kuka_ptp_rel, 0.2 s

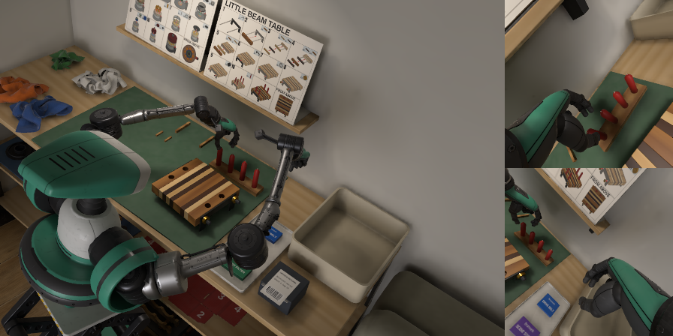R joints 121 32 -90 65 96 -72 10, 658 -134 1140, 0 0 -100, 90 43 0, 26, tips 15 26 125, 24 68 126, 7 67 125, -10 40 66, -21 39 60. L joints 93 39 -74 70 69 -65 21, 697 212 977, 1 -1 -100, -98 18 -1, 39, tips 15 -20 125, 24 -74 125, 7 -74 125, -10 -40 66, -22 -39 60. Torso joints 215. Base. Camera -320 -886 2232, 55 50 -67, 76 -64 14

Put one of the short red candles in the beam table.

R: PTP_REL {A1 0.04, A2 0.04, A3 0.00, A4 0.12, A5 -0.02, A6 -0.01, A7 0.08}
L: PTP_REL {A1 -0.64, A2 0.54, A3 0.79, A4 -2.55, A5 1.07, A6 0.94, A7 -3.44}
L: GRIP(40.1)
